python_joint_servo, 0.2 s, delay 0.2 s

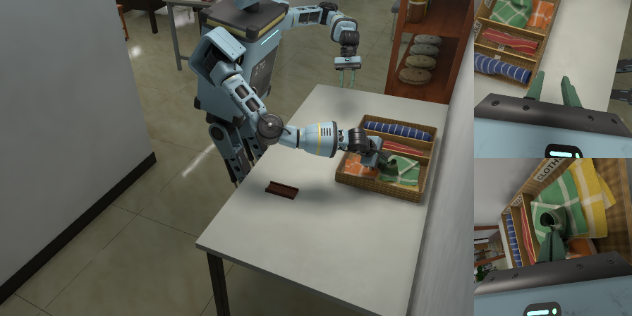R joints 65 24 -51 58 78 -49 21, 664 -152 880, 44 56 -70, 1 -79 -62, 2. L joints 91 63 -87 122 91 -51 -31, 419 169 1013, 18 -56 -81, -98 -10 -15, 34. Torso joints 496. Base. Camera 774 -1440 1825, -41 69 -60, 88 47 -7
right.servo_j([1.131, 0.417, -0.896, 1.009, 1.354, -0.855, 0.359])
right.gripper.move(0.002)
left.servo_j([1.582, 1.093, -1.511, 2.123, 1.594, -0.899, -0.548])
left.gripper.move(0.034)
torso.move(0.496)
base.move(0.000, 0.000, 0.000)

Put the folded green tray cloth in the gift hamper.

right.servo_j([1.155, 0.386, -0.890, 0.932, 1.368, -0.860, 0.308])
right.gripper.move(0.000)
